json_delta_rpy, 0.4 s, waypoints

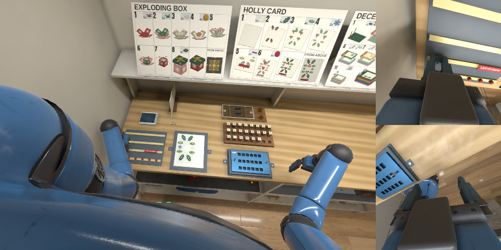R 521 -367 117, 0 0 -100, 0 -100 0, 94. L 335 509 21, 0 0 -100, 31 -95 0, 19. Base. Head 23 58. Camera 94 27 919, 49 21 -85, 39 -92 0

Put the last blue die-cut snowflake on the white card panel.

{"right": {"position": {"x": -0.2, "y": 0.0, "z": 0.2}}, "left": {"position": {"x": 3.2, "y": -6.9, "z": 13.7}, "rotation": {"roll": 0.2, "pitch": 0.0, "yaw": 0.1}, "grip": 0.00}, "base": {"forward": 0.2, "left": -0.2, "turn_left": -0.1}}
